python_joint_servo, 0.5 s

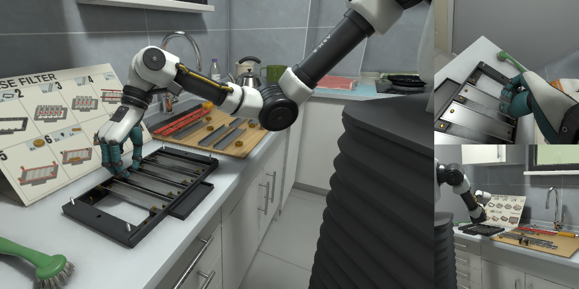R joints 29 21 91 45 -88 -36, 547 -289 84, -1 0 -100, 75 66 0, 16, tips 15 31 125, 24 63 125, 7 63 125, -10 40 66, -21 39 59. Torso joints 356. Base. Camera 481 221 359, -24 -87 -43, -96 28 -2
arm.servo_j([0.505, 0.370, 1.580, 0.781, -1.544, -0.620])
arm.gripper.move(0.016)
arm.move_thumb(0.015, 0.031, 0.125)
arm.move_index(0.024, 0.063, 0.125)
arm.move_middle(0.007, 0.063, 0.125)
arm.move_ring(-0.010, 0.040, 0.066)
arm.move_little(-0.021, 0.039, 0.059)
torso.move(0.356)
base.move(0.000, 0.000, 0.000)

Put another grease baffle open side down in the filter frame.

arm.servo_j([0.461, 0.351, 1.627, 0.557, -1.438, -0.300])
arm.gripper.move(0.011)
arm.move_thumb(0.015, 0.033, 0.125)
arm.move_index(0.024, 0.060, 0.126)
arm.move_middle(0.006, 0.061, 0.125)
arm.move_ring(-0.010, 0.040, 0.067)
arm.move_little(-0.021, 0.039, 0.060)
